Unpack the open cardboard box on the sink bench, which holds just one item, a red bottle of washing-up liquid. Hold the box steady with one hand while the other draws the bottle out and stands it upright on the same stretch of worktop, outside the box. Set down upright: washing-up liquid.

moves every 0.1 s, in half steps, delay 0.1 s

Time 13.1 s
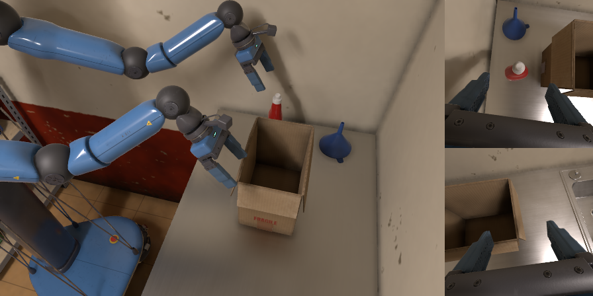C550 R503663370560576475473490404094e397652366 L527665462547586483466500406094e428650461

R486484505 L486484505
L498496500
hold
hold
hold
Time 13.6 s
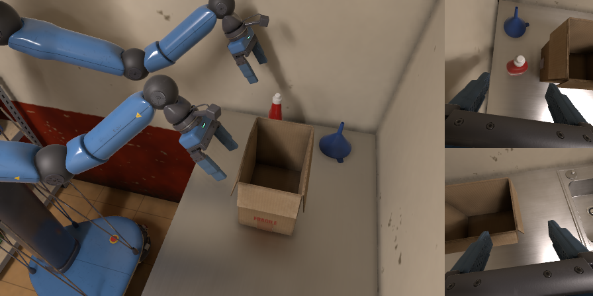C550 R500660371560576475473490404094e397652366 L524662462547587483466500406094e428651462

hold
hold
R498498500
hold
hold
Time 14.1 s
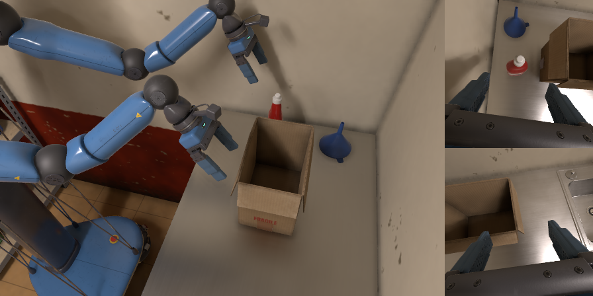C550 R500659371560576475473490404094e397652366 L524662463547587483466500406094e428651462

hold
hold
hold
hold
hold
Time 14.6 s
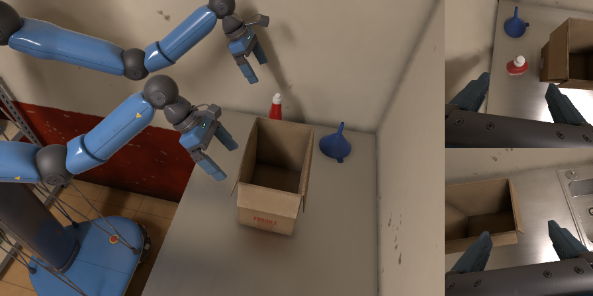C550 R500660371560576475473490404094e397653366 L524662462547587483466500406094e428651462

hold
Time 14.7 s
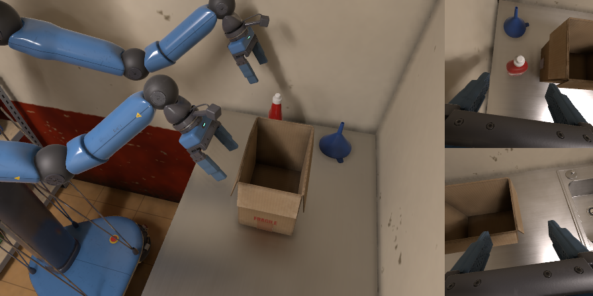C550 R500660371560576475473490404094e397653366 L524662463547587483466500406094e428651462

hold
hold
hold
hold
hold
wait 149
done
